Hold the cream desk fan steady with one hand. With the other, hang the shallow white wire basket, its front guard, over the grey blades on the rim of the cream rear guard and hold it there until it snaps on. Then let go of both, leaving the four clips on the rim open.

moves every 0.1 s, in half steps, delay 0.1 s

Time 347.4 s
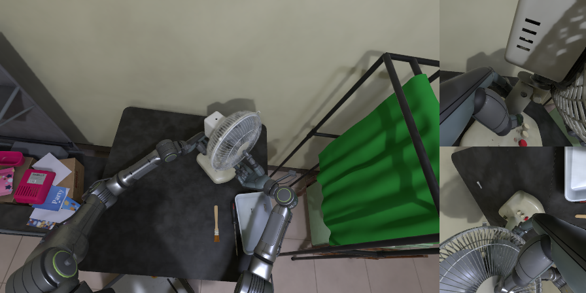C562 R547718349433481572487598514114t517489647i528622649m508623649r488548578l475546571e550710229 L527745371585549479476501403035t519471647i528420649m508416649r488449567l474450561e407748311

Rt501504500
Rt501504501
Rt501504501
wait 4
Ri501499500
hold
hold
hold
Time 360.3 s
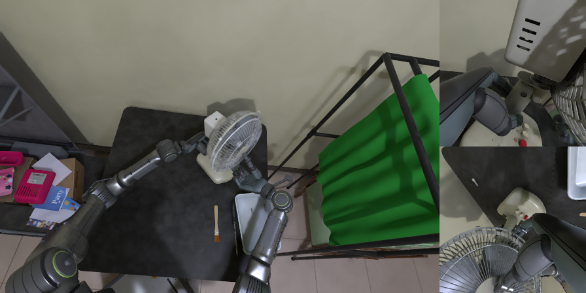C562 R547722349436473572478596517114t518489647i529623649m507623649r488548578l475546571e549714227 L527745371585549479476501403035t519471647i528420649m508416649r488449567l474450561e407748311

R500488496495500495500
R500488496495500495500
R500488498496500497500
R500488498498500496500
R500486498498500496500
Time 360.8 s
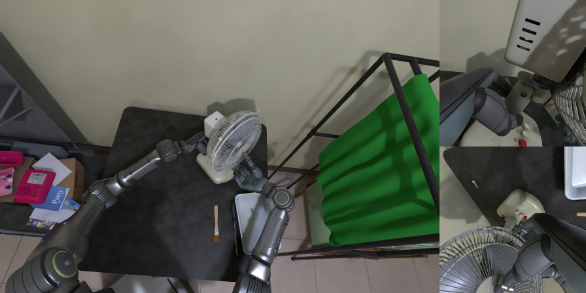C562 R547721349435477573481597514114t518489647i529623648m507623649r488548578l475546571e549713227 L527745371585549479476501403035t519471647i528420649m508416649r488449567l474450561e407748311

R500486498498500496500
R500486498i499498501
R500488498498500498500
R500490498
R498490498t501501500m500500499
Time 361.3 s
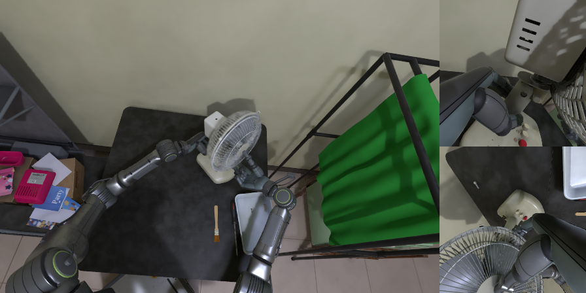C562 R547719349435479573483598513114t518488647i528624649m507623649r488548578l475546571e549712228 L527745371585549479476501403035t519471647i528420649m508416649r488449567l474450561e407748311

Ri500497500
Rt501502501i500497501
R498494496m500499500
Ri500497501
hold
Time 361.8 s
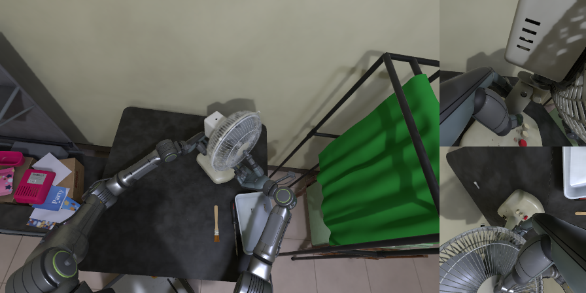C562 R547718349435480573484598512114t518488647i528624649m507623648r488548578l475546571e549711228 L527745371585549479476501403035t519471647i528420649m508416649r488449567l474450561e407748311

Rm500500501
Rt501503501i500497501
Ri500496501
Ri500495501
Ri500494502
Ri500494502
R498494498t500503501i500493502
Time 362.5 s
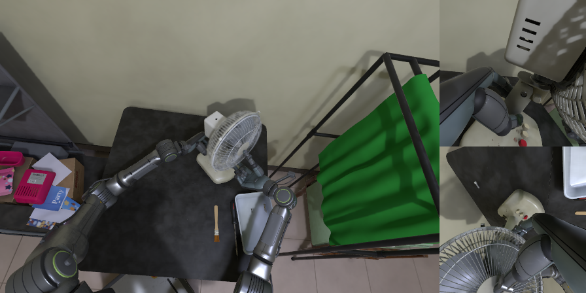C562 R547718349435480573483598512114t518488647i528622649m507623649r488548578l475546571e549711228 L527745371585549479476501403035t519471647i528420649m508416649r488449567l474450561e407748311

R498492498i499493502
Rt500504501
R500492496500500498500i499496501
R499492494
R499492494498500498500i500497500
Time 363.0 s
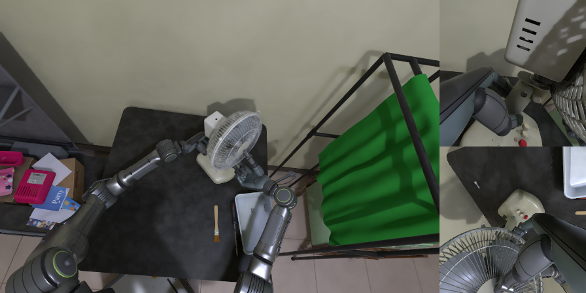C562 R547718349435480573484598512114t518489647i528619650m507623649r488548578l475546571e549711228 L527745371585549479476501403035t519471647i528420649m508416649r488449567l474450561e407748311

R501492494498500498500i500499500
R501492494498500498500i500500499
R501492494i500501499
R501492492498500498500t500502500i500502499
R501492492i501503499
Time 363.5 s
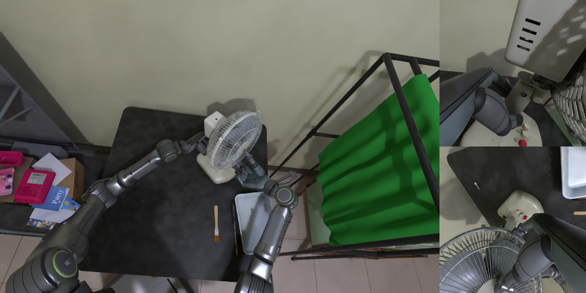C562 R548717349435481573484598511113t518490648i528618650m507623649r488548578l475546571e550710228 L527745371585549479476501403035t519471647i528420649m508416649r488449567l474450561e407748311

R501492492498500496500
R501494494i501503499
Rt500502500i500504499
hold
Rt501502500i500504499
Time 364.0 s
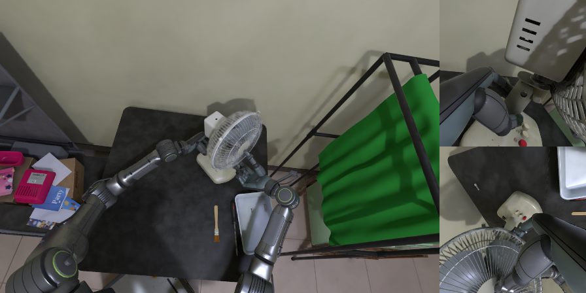C562 R548717349434483574486599510112t518491647i528620650m507623649r488548578l475546571e550710228 L527745371585549479476501403035t519471647i528420649m508416649r488449567l474450561e407748311

Rt501500500i500502499
R499496494t501501500i500501500
Ri499500500m500498500
Rt499497501i500501500
Rt499496500i500499500
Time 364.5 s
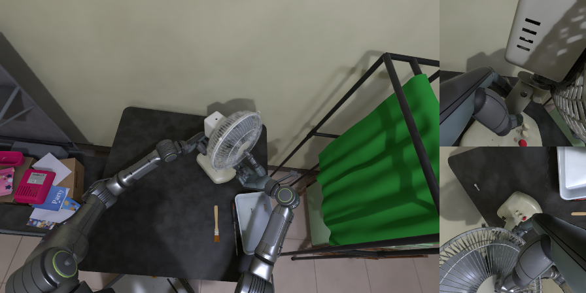C562 R548717348434484574486599510113t519493648i528624649m507624649r488548578l475546571e550710228 L527745371585549479476501403035t519471647i528420649m508416649r488449567l474450561e407748311

Rt499496500m500497500
hold
Rm500499500
Rm500501500
Ri501504499
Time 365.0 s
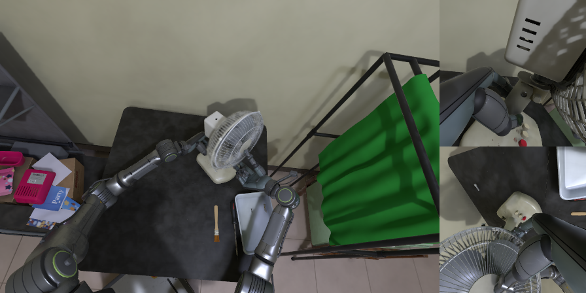C562 R548717348434484574486599509114t518489647i528620650m507621649r488548578l475546571e550710228 L527745371585549479476501403035t519471647i528420649m508416649r488449567l474450561e407748311

hold
R498498498502496498500i501504499
R498500500502494498500i500502499
R498502500504494498500
R498506498i499500500
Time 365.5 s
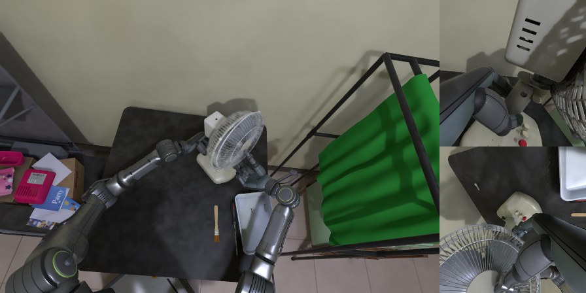C562 R548717349433484572487599510114t518489647i529623649m507623649r488548578l475546571e550709229 L527745371585549479476501403035t519471647i528420649m508416649r488449567l474450561e407748311

R498510496504498500500
R498512496504498502500
R497514494506500501500
R497514494506500501500i501500500
R497514492506500503500i500499500
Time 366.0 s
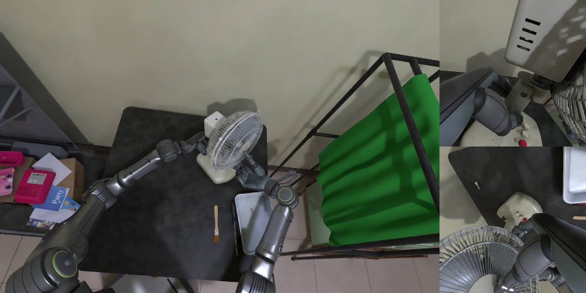C562 R548720349432482571487598512114t518488647i528623649m507623649r488548578l475546571e551708229 L527745371585549479476501403035t519471647i528420649m508416649r488449567l474450561e407748311

R497514492506500503500
R497514492506500503500
R497512494507500505500
R494506497507504507500i501504499
R492502497505506509500
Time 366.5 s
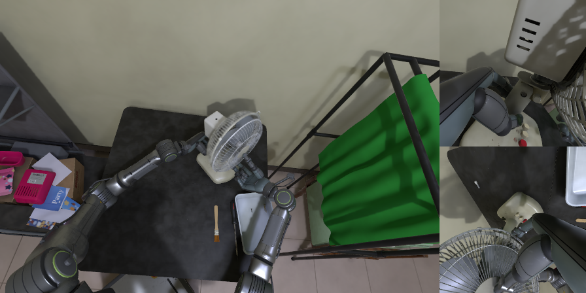C562 R548723348432477570484597517114t518488647i527618650m507623649r488548578l475546571e550711228 L527745371585549479476501403035t519471647i528420649m508416649r488449567l474450561e407748311

R490498497505506509500
R492496499
R496494498
R498494498
hold
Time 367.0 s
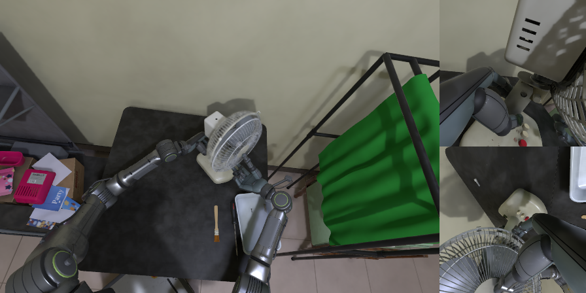C562 R547723349435472571480596520114t518488647i528623649m507623649r488548578l475546571e548714227 L527745371585549479476501403035t519471647i528420649m508416649r488449567l474450561e407748311

R498494496
hold
Rt500501500
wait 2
R500496496
R500494496498500498500
R500492496
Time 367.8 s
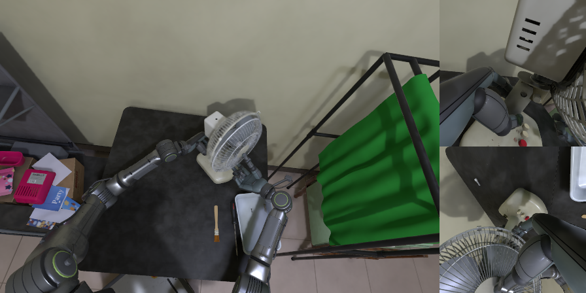C562 R547722349435472571480596520114t518489647i528623649m507623649r488548578l475546571e548714227 L527745371585549479476501403035t519471647i528420649m508416649r488449567l474450561e407748311

R500490496496500497500
R500490496496500497500
R500488496495500495500
R500490498495500495500
R500488498495500495500
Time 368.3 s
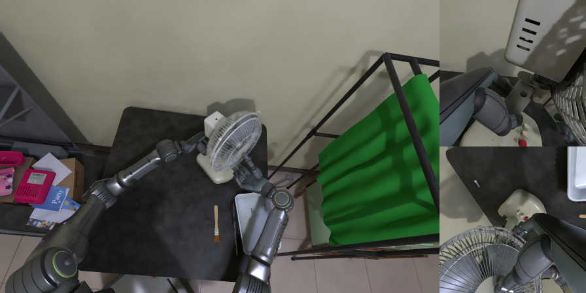C562 R547721349435475572482597517114t518489647i528623649m507623649r488548578l475546571e549714227 L527745371585549479476501403035t519471647i528420649m508416649r488449567l474450561e407748311

R500488498496500497500t501501500i500499500
R500488498496500497500t501502500
R500490498496500497500t501504500
R500490498496500497500t501504501
R500492498498500496500t502504501i500498501
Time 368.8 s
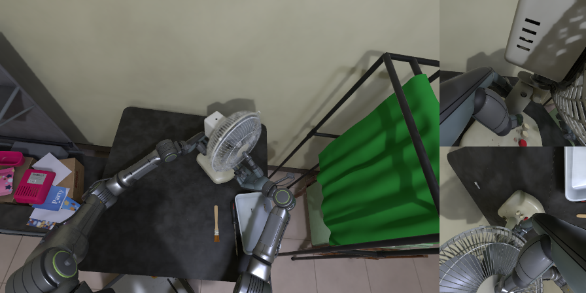C562 R547720349434479573484598514114t517490647i528624648m507623649r488548578l475546571e549712228 L527745371585549479476501403035t519471647i528420649m508416649r488449567l474450561e407748311

Ri499497501
R498494498
Ri499496501
Rt501507502i500496501
Rt501510503i500495502m500497501r500500498l500501498
Rt501511502r500500496l501500497
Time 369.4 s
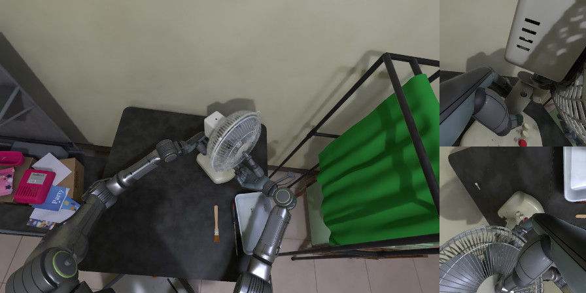C562 R548720349434480573486598513114t517491647i528624648m507623649r488548578l475546571e549711228 L527745371585549479476501403035t519471647i528420649m508416649r488449567l474450561e407748311

Ri500494502m500497500
Rr500500496l501501497
Rr500500497l500500497
hold
Rr500501497l500501497
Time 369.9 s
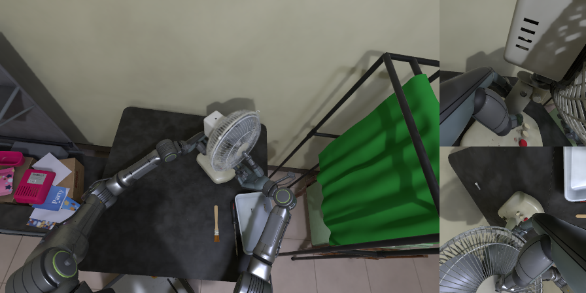C562 R548720349434480573485598513110t518494648i528623649m507622649r489548573l475546566e549711228 L527745371585549479476501403035t519470647i528420649m508416649r488449567l474450561e407747311

hold
hold
Rr499501498l500501499
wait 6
R496494497
R496492498
R496490498
R496490498
R494488499
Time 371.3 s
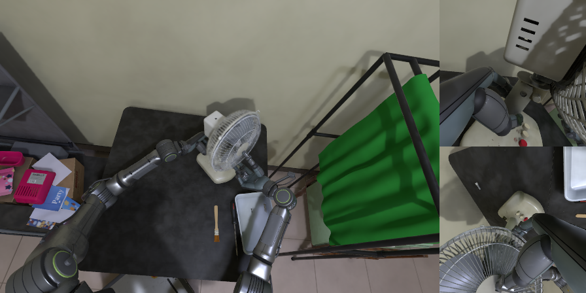C562 R548719349434480573485598513110t518494648i528623649m507622649r488549569l474549563e549711228 L527745371585549479476501403035t519470647i528420649m508416649r488449567l474450561e407747311

R494488499
R494488499
hold
R496490498
hold
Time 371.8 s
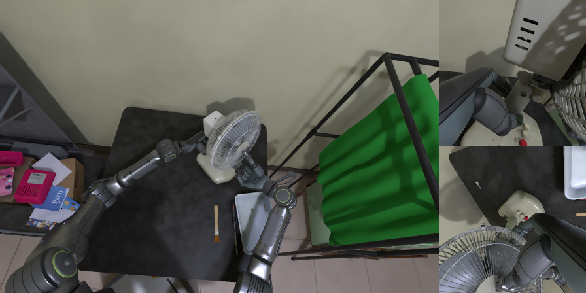C562 R547718349434480573485598513110t518495648i528623649m507622649r488549569l474549563e549711228 L527745372585549479476501403035t519470647i528420650m508416649r488449567l474450561e407747311

R498492496498500498500
R500492496
R499492494
R499492494498498496500
R499490494
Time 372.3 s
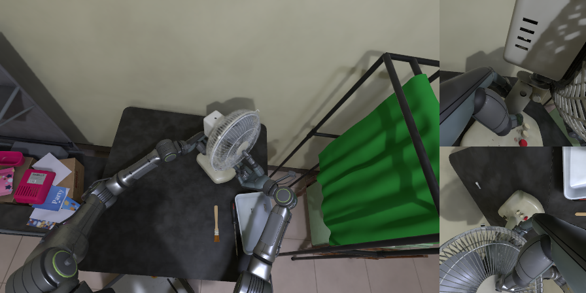C562 R547718349434481573486598512110t517495648i528624649m507622649r488549569l474549563e549711228 L527745372585549479476501403035t519470647i528420650m508416649r488449567l474450561e407747311

R501490494498500496500
R501488494498500496500
R501488494
R501488494498500496500
R499488494
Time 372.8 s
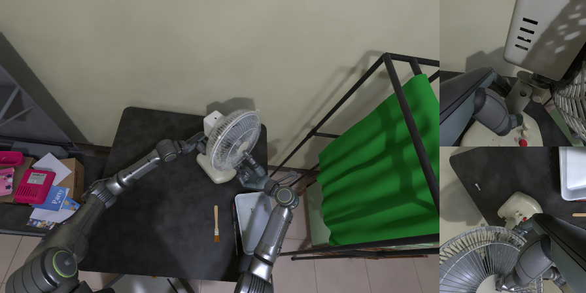C562 R548717348434483573487599511110t518496648i528624648m507623649r488549569l474549563e550711228 L527745372585549479476501403035t519470647i528420650m508416649r488449567l474450561e407747311

R499488494498500496500
R499488494
hold
hold
R498490496
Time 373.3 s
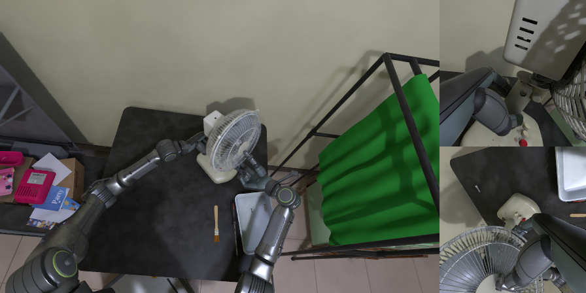C562 R549716348434486574489599509110t518496648i528625648m507623649r488549569l474549563e550711228 L527745372585549480476501403035t519470647i528420650m508416649r488449567l474450561e407747311

R498492496500500498500
R498492496
Rt500504501r500501500
hold
hold
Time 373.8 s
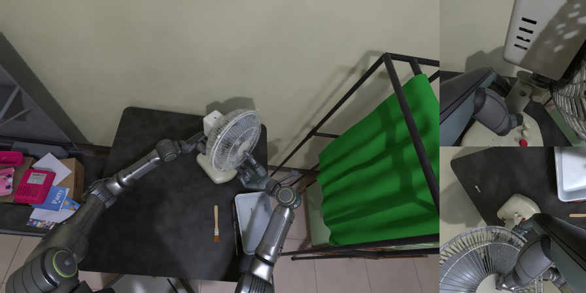C562 R549716348434486574489599509109t518497649i528625648m507623649r488550569l474549563e550711228 L527745372585549479476501403035t519470647i528420650m508416649r488449567l474450561e407747311

R496498497
R496502498
R496506498502498502500
R496508498
R494508501502500502500
R494508501502500502500
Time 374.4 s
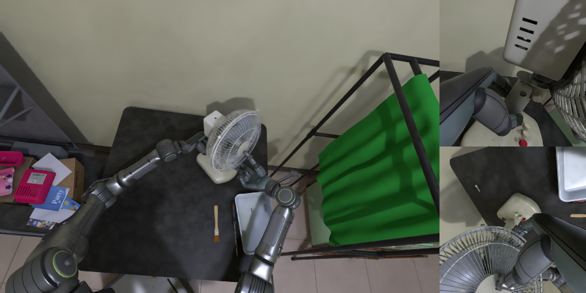C562 R549717348433485573488599510109t518496649i528624649m507623649r488550569l474549563e550711228 L527745371585549479476501403035t519470647i528420650m508416649r488449567l474450561e407747311

R492508501502500502500
R494508501502500502500
R494506501502500502500
R494504501502500502500
R494502503502500502500t500503501i500498501r500499502l501499502
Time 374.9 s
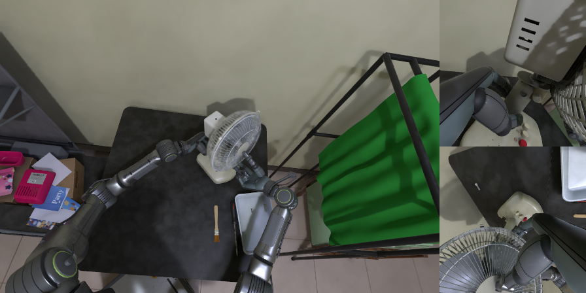C562 R548719349434481573486598512109t518495648i528622649m507622649r488550569l474549563e550711228 L527745371585549479476501403035t519470647i528420650m508416649r488449567l474450561e407748311

R492502503502500502500t500498500i500499500m501500500r500500504l501498503
R492500503t500495500i500501500m500501500r500498507l501498507
R492500503502500502500t501496499l500499506
Rt501497499i500504499r500500502
Rr500500503l500500502
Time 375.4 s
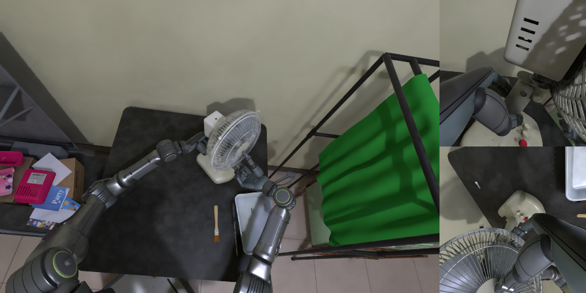C562 R547720350434479572484598514114t517488647i528620650m508622649r488548576l475546569e549711228 L527745371585549479476501403035t519470647i528420650m508416649r488449567l474450561e407748311

R496496498
Rt501502501
Rt502502501i500499500
R498496496t502503501
hold
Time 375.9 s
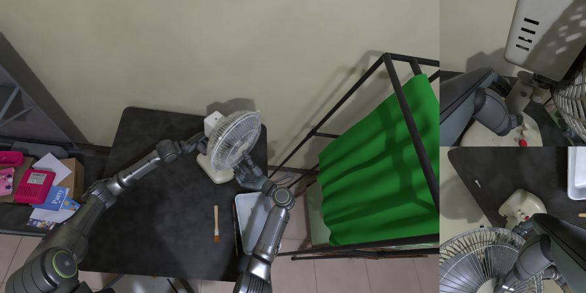C562 R547720350434478572483597515114t518486647i528623649m507623649r488548579l475546571e549711228 L527745371585549480476501403035t519470647i528420650m508416649r488449567l474450561e407748311

Rt501504501
hold
Rt502504502
R498498498498498498500t501505502
R500496498498496498500
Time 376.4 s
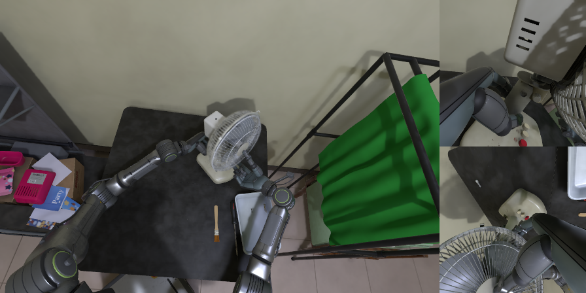C562 R547719350434478572483597515114t519487647i528622649m507623649r488548579l475546571e549711228 L527745371585549480476501403035t519470647i528420650m508416649r488449567l474450561e407748311

R500494498498494496500t500506502
R500492498
R500492496t501506501
R500492496t501505501
R500490496498500496500
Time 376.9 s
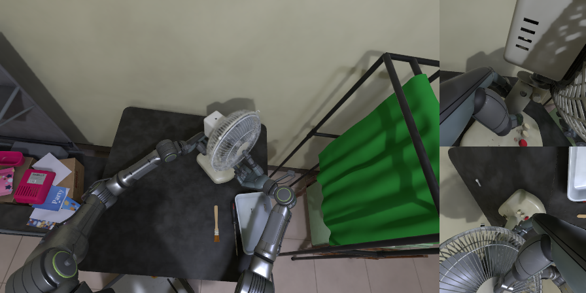C562 R547719350432479570484598514114t518489647i528622649m507623649r488548579l475546571e550708229 L527745371585549480476501403035t519470647i528420650m508416649r488449567l474450561e407747311

R498490498
R498490498
R498490498498500498500
hold
Rt502501500
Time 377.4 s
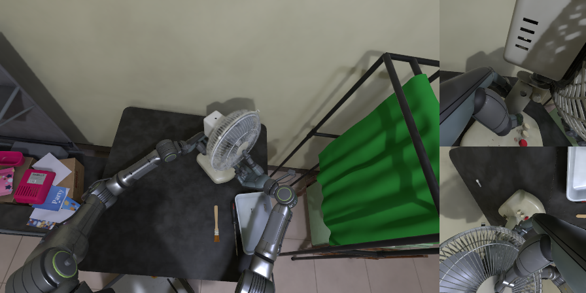C562 R547718350432480570485598514114t518491648i528623649m507623649r488548579l475546571e550708229 L527745371585549479476501403035t519470647i528420650m508416649r488449567l474450561e407747311

Rt503500500
Rt501500500
Rt502500500i500498501
Rt503500500i500497501
Rt504500500i500495501
